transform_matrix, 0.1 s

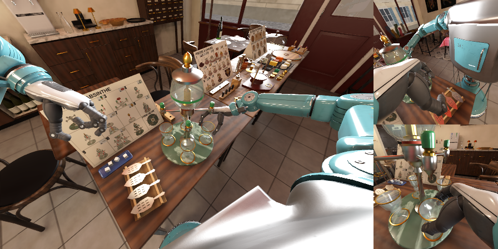R 459 -307 109, -21 62 -76, 95 32 0, 65, tips 15 4 124, 24 85 126, 7 83 126. L 420 105 327, -46 13 -88, 26 97 1, 34, tips 15 -13 111, 16 -81 111, 6 -43 74. Base. Camera 149 -36 573, 60 -30 -74, -45 -89 0
right matrix: -0.245 0.947 -0.209 0.459 0.716 0.322 0.620 -0.307 0.654 0.002 -0.756 0.109; gripper: 0.065; thumb: 0.015 0.004 0.124; index: 0.024 0.085 0.126; middle: 0.007 0.083 0.126
left matrix: -0.850 0.256 -0.460 0.420 0.222 0.967 0.127 0.105 0.478 0.006 -0.879 0.327; gripper: 0.034; thumb: 0.015 -0.013 0.111; index: 0.016 -0.081 0.111; middle: 0.006 -0.043 0.074
base: 0.000 0.000 0.000

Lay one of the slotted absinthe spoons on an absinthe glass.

right matrix: -0.245 0.947 -0.209 0.462 0.716 0.322 0.620 -0.317 0.654 0.003 -0.756 0.122; gripper: 0.078; thumb: 0.015 0.000 0.124; index: 0.024 0.093 0.126; middle: 0.007 0.093 0.125
left index: 0.016 -0.081 0.112
